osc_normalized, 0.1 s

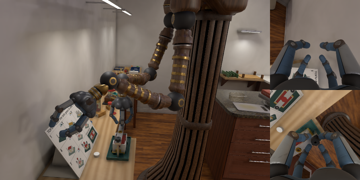R 409 243 1046, 0 0 -100, -99 -16 0, 42, tips 0 -31 179, 31 0 179, 0 31 179, -31 0 179. L 609 719 1259, 61 56 -55, 21 56 80, 54, tips 0 37 178, 37 0 179, 0 -37 179, -37 0 178. Base. Camera 293 1374 1659, 3 -94 -33, -100 -5 4

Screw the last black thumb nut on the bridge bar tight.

[0.000, 0.000, 0.000, 0.000, 0.000, 0.000, 0.64, 0.000, 0.037, -0.007, -0.030, 0.000, 0.003, 0.000, -0.024, 0.000, 0.028, 0.004, 0.000, 0.000, 0.000, 0.000, 0.000, 0.000, 0.000, 0.45, 0.000, 0.000, 0.000, 0.000, 0.000, 0.000, 0.000, 0.000, 0.000, 0.000, 0.000, 0.000, 0.000, 0.000, 0.000]
